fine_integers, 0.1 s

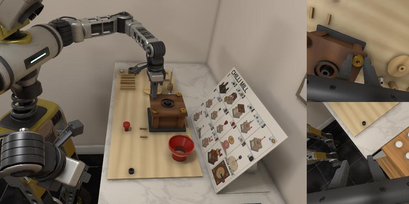R 398 -282 220, 5 50 -86, 100 -9 0, 42. L 443 267 122, 0 0 -100, -47 88 0, 24. Camera 647 -587 706, -19 79 -58, 96 27 6
39752,-28180,21968,-20229,-18415,-5447,4170,44345,26720,12196,-7629,30451,27,2370

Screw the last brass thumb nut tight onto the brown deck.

39727,-28192,21997,-20224,-18421,-5454,4170,44337,26724,12302,-173,31388,15,1191
